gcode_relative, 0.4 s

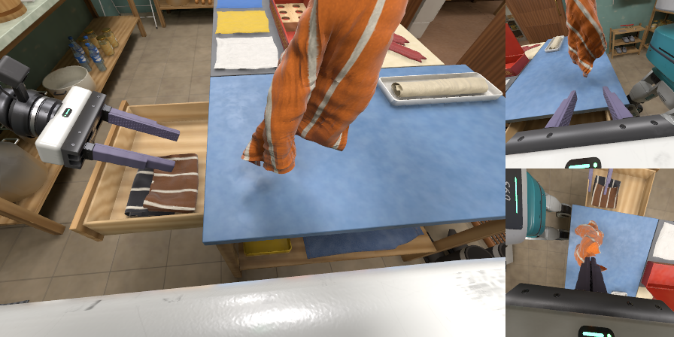R 396 -148 1217, 3 6 -100, 100 0 3, 2. L 405 129 942, -1 -87 -50, -100 0 0, 64. Base. Head -5 56. Camera 141 -6 1249, 56 -5 -83, -9 -100 0

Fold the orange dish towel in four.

T1 G91 G1 X0.0 Y0.0 Z0.0 A0.0 B0.0 C0.0 S0.0
